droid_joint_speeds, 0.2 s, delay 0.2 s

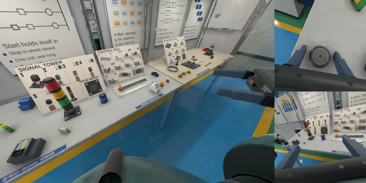R joints -44 47 80 140 -45 60 -32, 285 -294 343, 65 74 -15, 75 -66 -4, 110. L joints 78 124 -112 116 -130 27 48, 255 607 28, 53 30 -79, 50 -87 1, 70. Torso joints 352. Base. Camera 113 -16 489, 75 -15 -64, -19 -98 0

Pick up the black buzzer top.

[0.00, 0.00, 0.00, 0.00, 0.00, 0.00, 0.00, 0.00, 0.05, 0.00, -0.03, 0.01, -0.05, 0.05, 0.07, 0.73, 0.000, 0.000, 0.000, 0.00]
